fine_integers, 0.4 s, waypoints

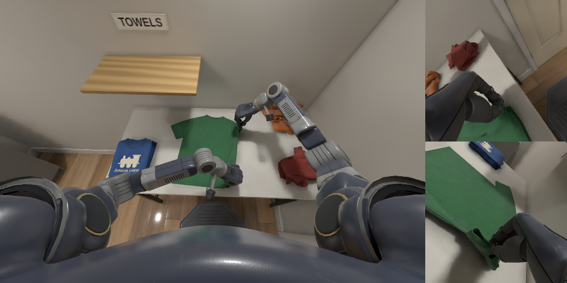R 555 -151 89, 0 0 -100, 10 100 0, 0, tips 15 43 125, 22 53 126, 3 49 126, -13 47 122, -27 49 109. L 261 -86 37, 0 0 -100, 8 100 0, 0, tips 15 -40 125, 22 -53 126, 8 -51 126, -13 -47 122, -28 -49 109. Base. Head 0 60. Camera 100 -1 695, 50 0 -87, 0 -100 0
55457,-15097,8853,-1502,-31375,33,0,1537,4275,12468,2160,5279,12620,334,4852,12629,-1290,4726,12194,-2712,4914,10926,26089,-8614,3672,1295,31380,-31,0,1540,-3961,12502,2160,-5269,12637,830,-5113,12588,-1261,-4721,12181,-2779,-4919,10914,0,0,0,-15,10456

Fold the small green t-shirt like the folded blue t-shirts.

55375,-14044,8835,-1503,-31373,25,0,2098,8526,9837,1851,2757,11300,550,3467,11808,-1289,4719,12194,-2701,4912,10926,26080,-8470,3637,1425,31374,-681,0,2170,-8364,9855,1870,-2584,11306,550,-3912,11908,-1259,-4735,12177,-2775,-4990,10912,4,1,0,-28,10436
